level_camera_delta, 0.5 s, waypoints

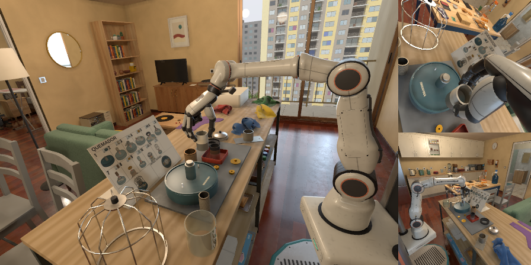R -22 368 805, 1 100 1, -98 2 -21, 48, tips 21 27 177, 34 97 178, 8 98 178, -15 60 80, -31 60 72. Camera 1426, -3 40 92, 100 8 0

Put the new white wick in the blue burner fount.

R440491433499491502485t501514498i499492498m501494498r500500500l501500500
